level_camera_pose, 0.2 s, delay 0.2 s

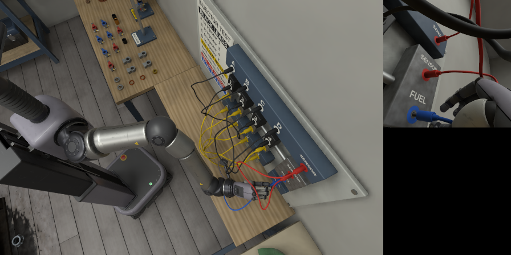R 193 768 101, 97 19 12, 23 -86 -46, 9, tips 13 24 104, 13 55 105, 6 37 62, -8 34 55. Base. Camera 1819, -8 92 38, 100 8 0
R548692275597519512523414454009t500500500i500500500m500500500r500500500 B500500500

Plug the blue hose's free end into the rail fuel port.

R549692275597520512523414454006t500503500i501495500m499500500
